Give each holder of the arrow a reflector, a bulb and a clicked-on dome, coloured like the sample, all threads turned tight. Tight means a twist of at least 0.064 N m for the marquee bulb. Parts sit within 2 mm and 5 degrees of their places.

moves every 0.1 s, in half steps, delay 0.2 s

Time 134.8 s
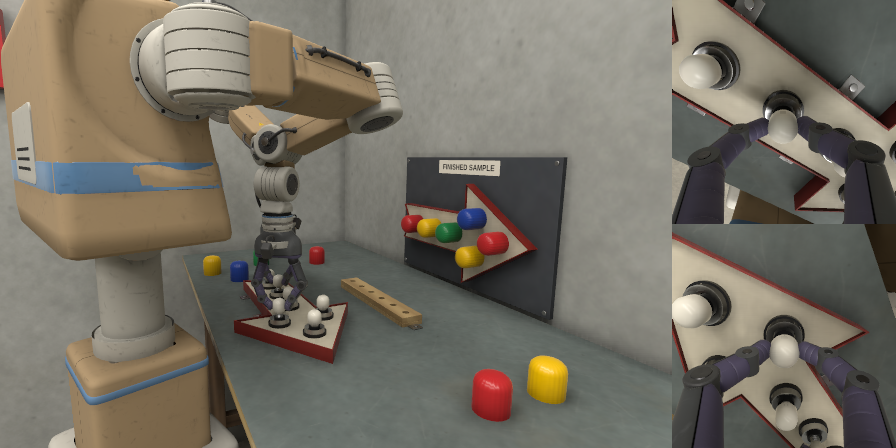C508 R472568446500600500407500537020t500482646i500518646e513474424 L466568487500600500576500435020t500518646i500481646e432462510

R496502500500616500500 L497502499500626500500e500500500
R496502500499614503500 L497502499499626498500
R496502500501606502500 L497502499499618498500
R497502499500566500500e500504500 L497502499500574500500
R497502499500526500500
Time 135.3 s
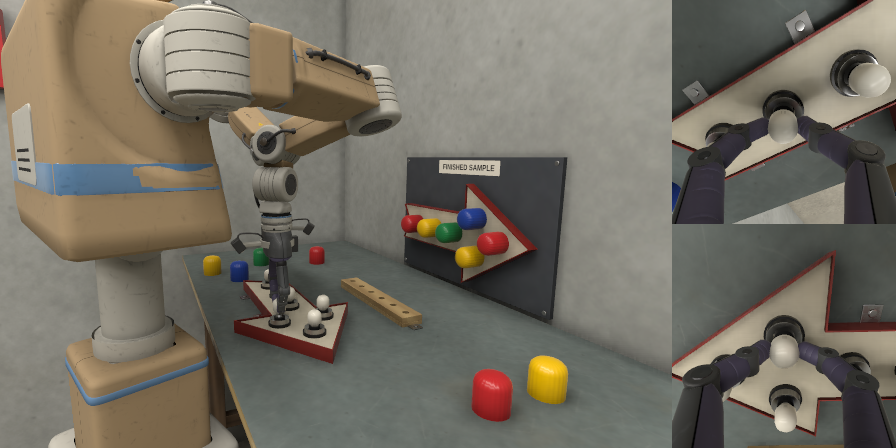C508 R472568446500600500483500599020t500482646i500518646e513476424 L465568487500600500474500403020t500518646i500481646e432459509

L499502498500504500500
hold
Rt500509497i500488496 Lt500492497i500512496
R497502499500500500500t500503499i500496499 L497502499500502500500t500497499i500504499
R497502499500504500500t500499500i500501500 L497502499500504500500t500501500i500499500
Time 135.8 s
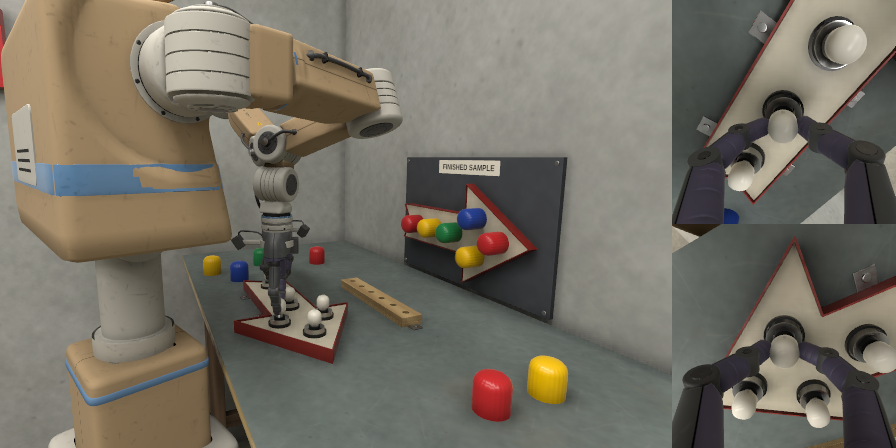C508 R472568446500600500504500600020t500482646i500518646e513475424 L465568487500600500454500411020t500518646i500481646e432459508

R497502499500506500500t500497500i500503500 L497502499500506500500t500503500i500497500
R497502499500498500500t500495500i500505500 L499502498500498500500t500504500i500496500
R499502498500460500500 L500500500500458500500
R500502500500422500500 L500500500500414500500t500503500i500498500
R500502500500400500500i500501500 L500502500502390499500t500502500
